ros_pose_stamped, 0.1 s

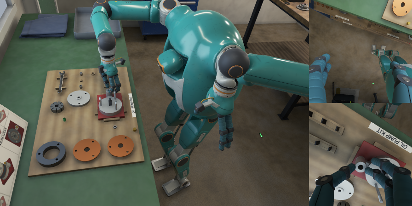R 399 -96 81, 1 1 -100, -28 96 1, 26, tips 0 -19 145, 12 32 147, -12 16 147. L 233 399 265, 1 0 -100, 0 -100 0, 126, tips 0 75 145, 12 -74 147, -12 -74 147. Base. Camera 638 738 822, -36 -62 -69, -90 44 7
right_pose: {position: {x: 0.3988, y: -0.0957, z: 0.0810}, orientation: {x: -0.141, y: 0.990, z: 0.006, w: 0.003}}
right_gripper: {position: 0.0262}
right_thumb: {thumb_x: 0.0000, thumb_y: -0.0193, thumb_z: 0.1451}
right_index: {index_x: 0.0115, index_y: 0.0316, index_z: 0.1470}
right_middle: {middle_x: -0.0115, middle_y: 0.0165, middle_z: 0.1470}
left_pose: {position: {x: 0.2331, y: 0.3988, z: 0.2648}, orientation: {x: -1.000, y: 0.000, z: -0.005, w: 0.002}}
left_gripper: {position: 0.1261}
left_thumb: {thumb_x: 0.0000, thumb_y: 0.0751, thumb_z: 0.1454}
left_index: {index_x: 0.0115, index_y: -0.0740, index_z: 0.1465}
left_middle: {middle_x: -0.0115, middle_y: -0.0740, middle_z: 0.1465}
base: {forward: 0.0000, left: 0.0000, turn_left: 0.000}

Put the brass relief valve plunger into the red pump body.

right_pose: {position: {x: 0.3988, y: -0.0956, z: 0.1019}, orientation: {x: -0.141, y: 0.990, z: 0.006, w: 0.004}}
right_gripper: {position: 0.0291}
right_thumb: {thumb_x: 0.0000, thumb_y: -0.0199, thumb_z: 0.1452}
right_index: {index_x: 0.0115, index_y: 0.0315, index_z: 0.1471}
right_middle: {middle_x: -0.0115, middle_y: 0.0212, middle_z: 0.1455}
left_pose: {position: {x: 0.2331, y: 0.3989, z: 0.2649}, orientation: {x: -1.000, y: 0.000, z: -0.005, w: 0.002}}
base: {forward: -0.0002, left: -0.0001, turn_left: 0.000}
